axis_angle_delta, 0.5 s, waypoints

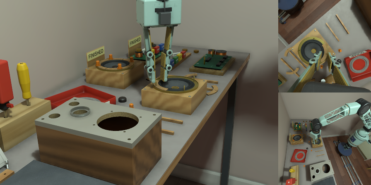R 1035 37 954, 0 1 -100, 72 70 1, 27. Camera 614 1003 1316, 42 -83 -38, -90 -45 -2

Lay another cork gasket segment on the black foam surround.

position: -0.4 -7.7 1.9; rotation: 0.01 0.00 -1.00 17.0
